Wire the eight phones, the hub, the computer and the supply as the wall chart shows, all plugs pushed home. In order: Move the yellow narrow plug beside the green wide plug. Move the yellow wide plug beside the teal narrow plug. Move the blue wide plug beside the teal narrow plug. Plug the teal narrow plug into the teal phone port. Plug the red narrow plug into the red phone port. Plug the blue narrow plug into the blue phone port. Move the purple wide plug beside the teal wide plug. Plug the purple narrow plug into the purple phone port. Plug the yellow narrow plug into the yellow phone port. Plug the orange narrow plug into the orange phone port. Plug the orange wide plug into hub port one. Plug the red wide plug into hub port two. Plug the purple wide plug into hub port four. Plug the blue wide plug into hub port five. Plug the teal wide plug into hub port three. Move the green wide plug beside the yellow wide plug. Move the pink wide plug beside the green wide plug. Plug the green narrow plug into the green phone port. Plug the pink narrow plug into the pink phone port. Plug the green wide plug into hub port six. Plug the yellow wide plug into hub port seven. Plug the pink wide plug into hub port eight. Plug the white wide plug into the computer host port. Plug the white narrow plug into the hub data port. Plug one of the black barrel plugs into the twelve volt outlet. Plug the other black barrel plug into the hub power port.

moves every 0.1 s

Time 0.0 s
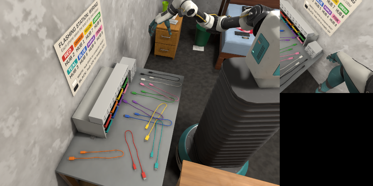C550 R529677514500600500400500497096t515488623i521606624m504606625r487607622l472604602e615675534

R500498498
Rm500498500
Ri498500500m500481499r500489501l500498501
Ri496500500m500456485r500458494l502476507
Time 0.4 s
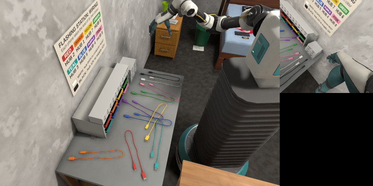C550 R529677514500600500400500497096t515488623i520606624m504592625r487598623l472602604e615675534

Ri495500500m502446462r502437467l506446496
Rm502461457r503452448l507440467
Ri498500500m502484471l505464455
Rl501491467
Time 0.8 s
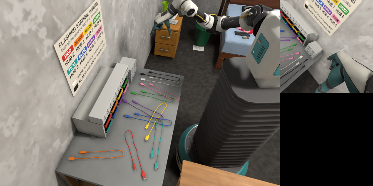C550 R529677514500600500400500497071t515488623i516604624m506544581r490540574l479537575e615675534

Rm500499494l500501486
Rt500501500i500499500m500500495r500500495l500501495
R500497499t500512501i500489501l500501497
R500496499t500515501i500487501
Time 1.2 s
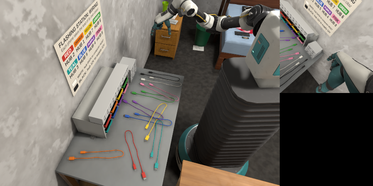C550 R529676514500600500400500497060t515495624i515597625m506543574r490540566l478539560e615675534

R500495499t500513498i500485494
Rt500511492i500486486
Rt501512484i501488484
Rt501510486i501490490
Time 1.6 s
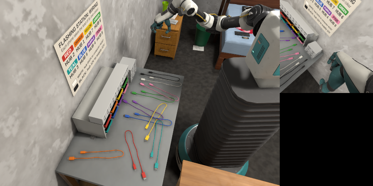C550 R529676514500600500400500497033t516513612i516578610m506543574r490540566l478539560e615675534

Rt500511491i501490496
Rt501511496i501491499
R501498498t501511499
R501497497t501508499i501495500
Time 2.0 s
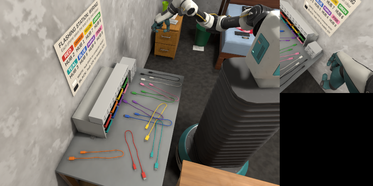C550 R529676514500600500400500497015t517526607i517568608m506543574r490540566l478539560e615675535

R500497497t500499499i501496498l501500499
Rt500496500i500498500l501500500
Rt500500501
Rt500503500
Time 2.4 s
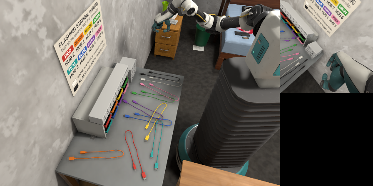C550 R529675514500600500400500497015t517525607i518566608m506543574r490540566l479539559e614675534

Ri500499500
Rt500507497i501492497m500500498r500501498l500500498
Rt500502499i500498499m500501500r500501500l499500500 B500502505
Rt500500501i500502501m500500501r500500501l500500501 B500504515
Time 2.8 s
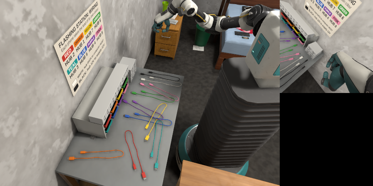C550 R528675512500600500400500496007t517531605i518562606m506544573r490541565l478539559e614675533

B500507526
Rm500500501 B500511536
B499514545
B499516554
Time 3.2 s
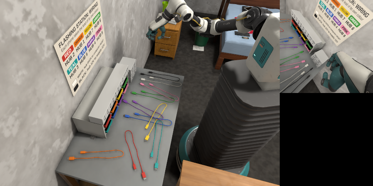C550 R519675492500600500401500484010t517529607i518565608m506543574r490540566l479539560e603675525

B499518561
B499520568
B498521573
B498522577
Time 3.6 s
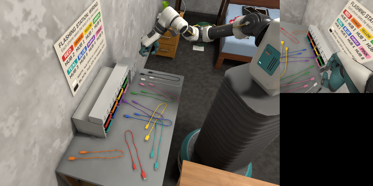C550 R509675455500600500407500463010t517529607i518565608m506543574r490540566l479539560e585675505

B499523578
B499523579
B498523578
B498522575
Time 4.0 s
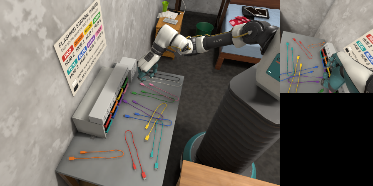C550 R508675411500600500418500442010t517529607i518565608m506543574r490540566l479539560e570675479

B498521572
B499519566
B499517559
B499515552
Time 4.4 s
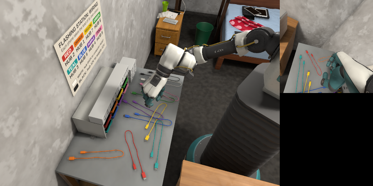C550 R514675377500600500431500428010t517529607i518565608m506543574r490540566l479539560e562675454

B500513542
B500510533
B500507523
B500503512
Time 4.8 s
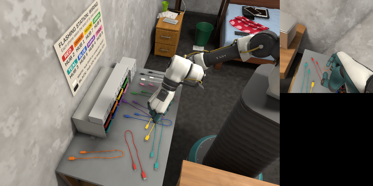C550 R520675362500600500437500422010t517529607i518565608m506543574r490540566l479539560e560675440

hold
hold
hold
hold
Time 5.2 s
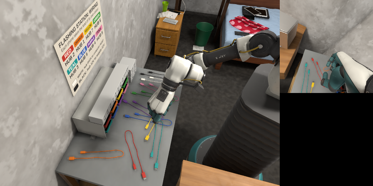C550 R520675361500600500438500422010t517529607i518565608m506543574r490540566l479539560e560675439

hold
R501499499
R500502500500502499500
R500506502499506498500
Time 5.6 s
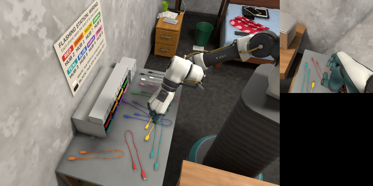C550 R520676361501600500436500423010t517529607i518565608m506543574r490540566l479539560e560675440

R500511503498510497500
R499516504498514497500
R499521505497518496500
R499525507496521496500
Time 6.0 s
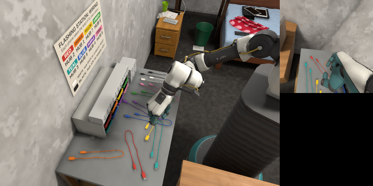C550 R519684363506600495421501439010t517529607i518565608m506543574r490540566l479539560e563678442

R499528510495524496500
R499530513495526496500
R500531515494527496500
R501532518493527498500
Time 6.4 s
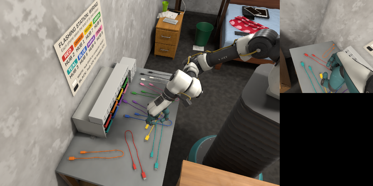C550 R518698369508598483404503473010t517529607i518565608m506543574r490540566l479539560e570683449

R501531520493527499500
R503528521493526500500
R504526521492525501500
R505523521492523502500
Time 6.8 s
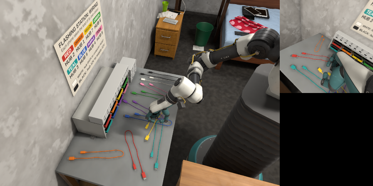C550 R519710377499596471400502509010t517529607i518565608m506543574r490540566l479539560e579685458

R505521521492521502500
R506517520493518502500
R506513517494515503500
R506510514495513503500
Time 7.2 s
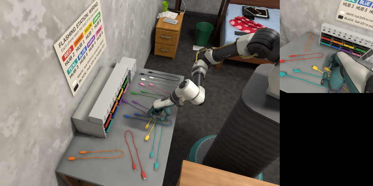C550 R520716385488592463405500531010t517529607i518565608m506543574r490540566l479539560e587686465

R505508511496510502500
R504505507497506501500
R502502504498504501500
R501500501
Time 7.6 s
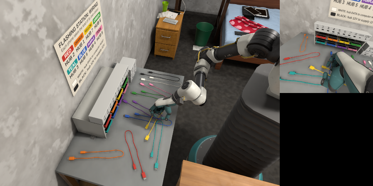C550 R522719389482590460409500541010t517529607i518565608m506543574r490540566l479539560e591686468

hold
hold
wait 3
R500500498
hold
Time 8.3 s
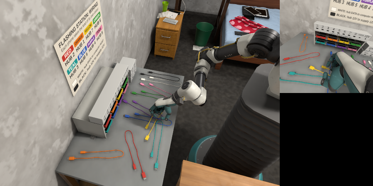C550 R521719389482590460409500542010t517529607i518565608m506543574r490540566l479539560e591686468

hold
hold
R498504502501500500500
R494510506502500499500
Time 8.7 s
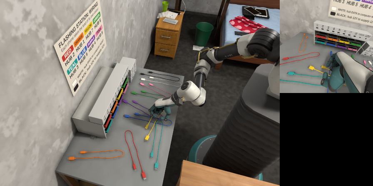C550 R521720389482590461409500542010t517529607i518565608m506543574r490540566l479539560e591686468

R488518510504500498500
R484523513505500498500
R484524514504501498500
R487521513504501499500
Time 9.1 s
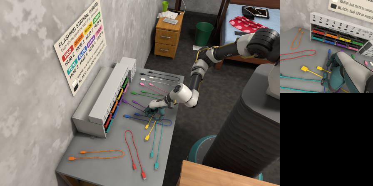C550 R514730395485593466409500542010t517529607i518565608m506543574r490540566l479539560e590685468

R491515509503500499500
R494510505502500499500
R497504502
hold
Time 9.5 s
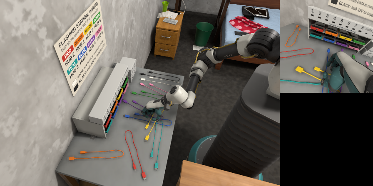C550 R512734398486594469409500542010t517529607i518565608m506543574r490540566l479539560e590686467

hold
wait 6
R497505494
R493513490
R491518487501501501500
